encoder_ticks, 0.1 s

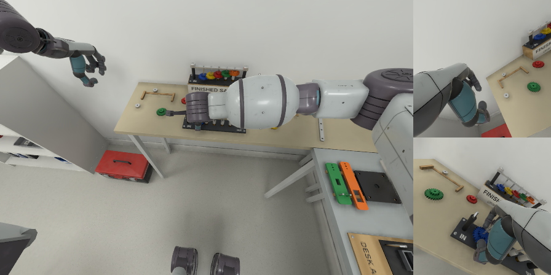R joints 105 21 -102 113 33 -82 98, 640 109 23, 4 1 -100, 100 6 4, 21, tips 25 29 132, 26 84 135, 9 56 79. L joints 83 88 -57 118 66 -59 39, 639 490 206, 1 1 -100, -100 -5 -1, 18, tips 24 -31 133, 26 -85 136, 9 -54 93. Torso joints 436. Base. Camera 205 10 576, 53 8 -84, 15 -99 0
3245,2292,883,3337,2423,1113,3162,21,25,29,132,26,84,135,9,56,79,2998,3055,1401,3393,2800,1375,2490,18,24,-31,133,26,-85,136,9,-54,93,436,0,0,2048

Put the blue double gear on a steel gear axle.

3275,2296,896,3355,2457,1098,3159,19,25,30,133,26,84,135,9,55,92,2998,3056,1401,3394,2800,1375,2490,18,24,-32,132,26,-85,136,8,-54,93,436,0,0,2048
